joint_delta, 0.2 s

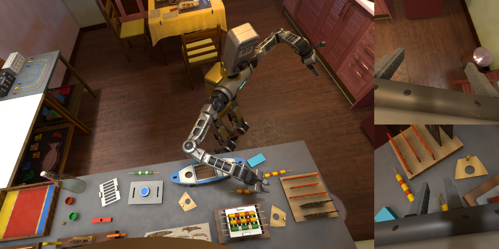R joints 43 83 -37 95 -83 52 -17, 519 -432 166, 66 28 -70, 39 -92 0, 27. L joints 97 83 -67 128 -110 93 59, 424 380 285, 64 23 -73, 34 -94 0, 110. Torso joints 404. Base. Camera 448 -771 1226, -42 33 -85, 78 61 -15

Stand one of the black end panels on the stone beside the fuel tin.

R498503500500504497498500 L500497500499499502502500 B500500526
